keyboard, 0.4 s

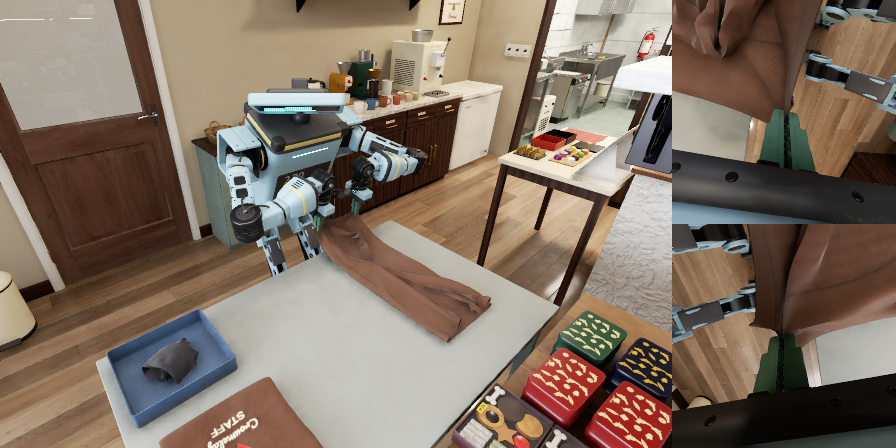R -66 743 1216, -10 99 13, 65 17 -74, 3. L 81 743 1344, -11 99 12, -64 -16 75, 3. Base. Camera 1649, 0 51 86, 100 0 0

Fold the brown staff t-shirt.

R> d18 r26 s21 i2 j2 x1 L> d17 r26 s20 i2 j2 x3
